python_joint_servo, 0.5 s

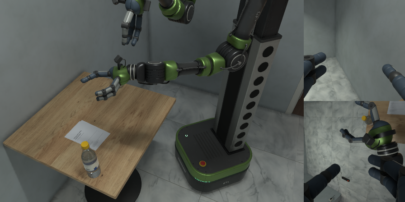R joints -40 40 97 11 -68 164, 610 248 624, 39 33 -86, -47 -73 -49, 45, tips 0 -32 146, 12 30 147, -12 30 147. L joints 4 9 91 69 -27 23, 756 257 475, 95 32 0, 32 -95 0, 92, tips 0 55 146, 12 -54 146, -12 -54 146. Torso joints 814. Camera 764 980 1031, -22 -71 -67, -95 32 -3
right.servo_j([-0.699, 0.705, 1.698, 0.185, -1.189, 2.869])
right.gripper.move(0.045)
right.move_thumb(0.000, -0.032, 0.146)
right.move_index(0.012, 0.030, 0.147)
right.move_middle(-0.012, 0.030, 0.147)
left.servo_j([0.068, 0.158, 1.595, 1.204, -0.470, 0.408])
left.gripper.move(0.092)
left.move_thumb(0.000, 0.055, 0.146)
left.move_index(0.012, -0.054, 0.146)
left.move_middle(-0.012, -0.054, 0.146)
torso.move(0.814)

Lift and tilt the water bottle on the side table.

right.servo_j([-0.699, 0.687, 1.697, 0.186, -1.170, 2.865])
right.gripper.move(0.046)
right.move_index(0.012, 0.031, 0.147)
right.move_middle(-0.012, 0.031, 0.147)
left.servo_j([0.068, 0.158, 1.566, 1.259, -0.460, 0.347])
left.move_thumb(0.000, 0.056, 0.145)
torso.move(0.770)
